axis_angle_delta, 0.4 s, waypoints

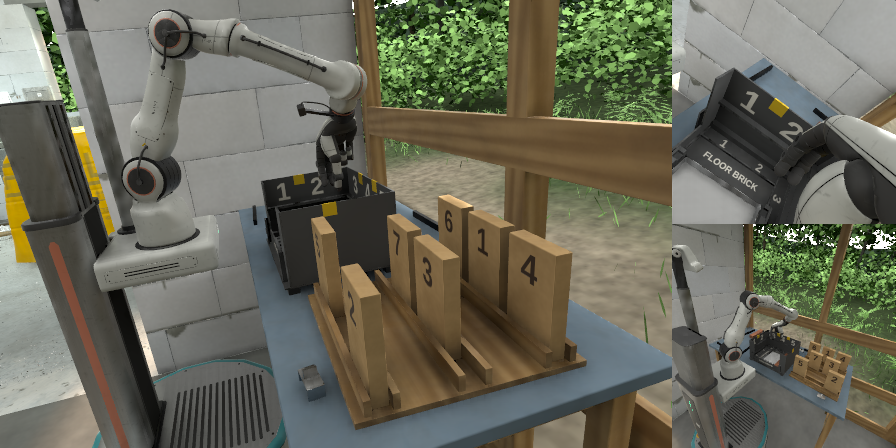R 534 -49 212, -2 -6 -100, -3 100 -6, 69, tips 21 21 177, 34 111 178, 9 112 177, -14 58 93, -31 57 82. Base. Camera 272 -1166 475, 21 92 -32, 96 -26 -11

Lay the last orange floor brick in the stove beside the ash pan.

position: 6.0 13.4 4.4; rotation: 0.54 -0.84 0.12 5.2; gripper: 6.9; thumb: 0.0 0.0 0.0; index: 0.0 0.0 0.0; middle: 0.0 0.0 0.0; ring: 0.0 -0.1 0.1; little: 0.1 -0.1 0.2
base: 0.0 0.0 0.0
